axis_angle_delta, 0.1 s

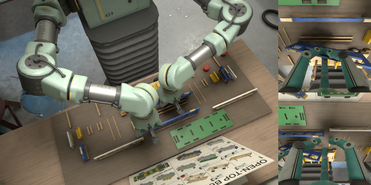R 546 -81 150, 0 0 -100, -50 -86 0, 26, tips 0 -21 146, 18 11 146, -18 11 147. L 463 47 93, -9 -1 -100, 50 -87 -4, 0, tips 0 6 146, 6 -4 145, -6 -4 145. Base. Camera 781 -131 914, -44 9 -89, 38 92 -9

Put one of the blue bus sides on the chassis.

right position: 0.0 0.0 0.0; gripper: 2.6; thumb: 0.0 0.0 0.0; index: 0.1 0.0 0.0; middle: 0.0 0.0 0.0
left position: -0.1 -1.0 -1.3; rotation: 0.03 -0.99 -0.16 0.1; thumb: 0.0 -1.0 -0.6; index: -1.4 0.8 -1.0; middle: 1.4 0.8 -0.9
base: 0.0 0.0 0.0
